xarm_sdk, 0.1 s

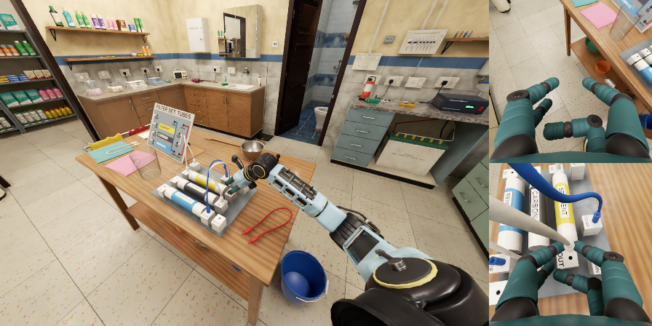R 606 -249 99, 62 25 -74, 37 -93 0, 8, tips 18 -13 131, 19 11 130, -19 -17 113, -19 -33 131. L 540 376 312, 67 1 -74, 0 -100 -1, 32, tips 19 24 131, 19 -24 131, -19 -37 131, -19 -22 84. Base. Head -29 35. Camera 127 -45 571, 72 -39 -57, -48 -88 0
right.set_servo_cartesian([606.1, -249.0, 99.0, -179.9, -42.1, 21.8])
right.set_gripper_position(60)
right.move_thumb(18.5, -13.5, 130.7)
right.move_index(18.6, 10.6, 130.1)
right.move_middle(-18.6, -17.0, 113.4)
right.move_ring(-18.6, -33.3, 131.0)
left.set_servo_cartesian([539.9, 375.8, 312.1, -179.5, -42.0, -0.2])
left.set_gripper_position(245)
left.move_thumb(18.9, 24.4, 130.9)
left.move_index(18.6, -23.9, 131.2)
left.move_middle(-18.6, -36.9, 131.1)
left.move_ring(-18.6, -21.5, 84.4)
base.move(0.0, 0.0, 0.0)
head.move(-28.7, 35.0)

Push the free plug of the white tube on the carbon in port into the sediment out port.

right.set_servo_cartesian([604.1, -250.2, 94.5, -179.8, -40.5, 21.8])
right.set_gripper_position(0)
right.move_thumb(18.5, 10.7, 118.7)
right.move_index(18.6, -26.5, 102.9)
right.move_middle(-18.6, -16.8, 113.7)
right.move_ring(-18.6, -33.4, 131.0)
left.set_servo_cartesian([539.8, 375.8, 312.2, -179.4, -42.1, -0.3])
left.set_gripper_position(247)
left.move_thumb(18.9, 25.0, 130.5)
left.move_index(18.6, -24.0, 130.6)
left.move_middle(-18.6, -36.7, 131.2)
left.move_ring(-18.6, -21.6, 84.1)
head.move(-28.6, 35.0)
